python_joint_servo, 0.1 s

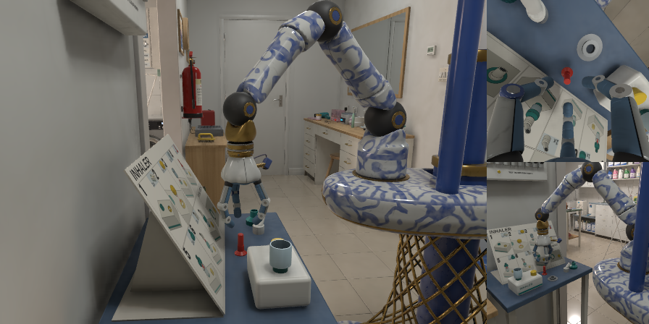R joints -26 37 12 100 -9 45 -68, 452 275 91, -1 0 -100, -35 94 1, 51, tips 0 -34 146, 29 17 146, -29 17 146. Torso joints 538. Base. Camera 380 1028 390, 9 -97 -21, -100 -9 0
arm.servo_j([-0.456, 0.640, 0.202, 1.741, -0.158, 0.781, -1.195])
arm.gripper.move(0.051)
arm.move_thumb(0.000, -0.034, 0.146)
arm.move_index(0.029, 0.017, 0.146)
arm.move_middle(-0.029, 0.017, 0.146)
torso.move(0.538)
base.move(0.000, 0.000, 0.000)

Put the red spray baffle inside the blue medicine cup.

arm.servo_j([-0.457, 0.641, 0.201, 1.741, -0.159, 0.779, -1.194])
arm.gripper.move(0.049)
arm.move_thumb(0.000, -0.031, 0.146)
arm.move_index(0.027, 0.016, 0.146)
arm.move_middle(-0.027, 0.015, 0.147)
